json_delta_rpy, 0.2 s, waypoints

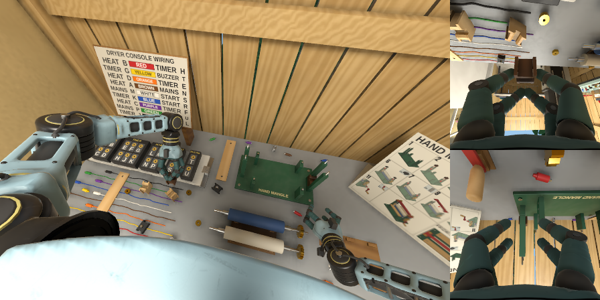R 360 -299 930, 79 -2 -62, 1 100 -1, 42, tips 18 -29 131, 19 29 131, -19 29 131, -19 -29 131. L 348 303 982, -66 -7 -75, 10 -100 0, 27, tips 19 22 130, 19 -21 131, -19 -5 131, -19 5 131. Base. Camera 120 17 1617, 53 13 -84, 24 -97 0

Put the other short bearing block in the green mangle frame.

{"right": {"position": {"x": -0.2, "y": 0.1, "z": 0.2}, "thumb": {"thumb_x": 0.0, "thumb_y": -0.5, "thumb_z": 0.0}, "index": {"index_x": 0.0, "index_y": -0.1, "index_z": 0.1}, "middle": {"middle_x": 0.0, "middle_y": 0.2, "middle_z": -0.2}, "ring": {"ring_x": 0.0, "ring_y": -0.1, "ring_z": -0.1}}, "left": {"position": {"x": 34.7, "y": -25.4, "z": 31.7}, "rotation": {"roll": 0.1, "pitch": 0.5, "yaw": -24.5}, "grip": 0.11, "thumb": {"thumb_x": 0.0, "thumb_y": -9.5, "thumb_z": -2.9}, "index": {"index_x": 0.0, "index_y": 17.0, "index_z": -6.0}, "middle": {"middle_x": 0.0, "middle_y": 15.7, "middle_z": -8.2}, "ring": {"ring_x": 0.0, "ring_y": -15.8, "ring_z": -8.2}}}
